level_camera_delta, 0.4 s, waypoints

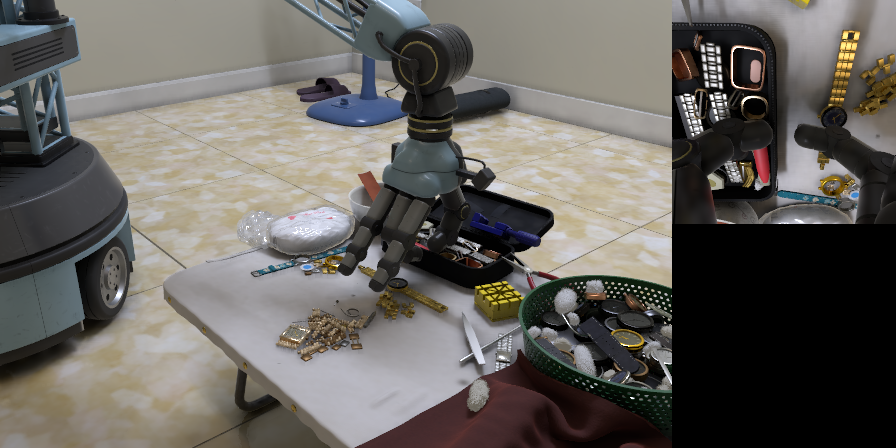R 121 439 880, 0 100 0, -76 0 -65, 19, tips 0 -22 158, 30 122 159, 0 20 160, -30 123 159. Camera 723, -1 41 91, 100 1 0

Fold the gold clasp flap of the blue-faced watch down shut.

R492501492500500500497t500503499i500503497m500500500r500503498
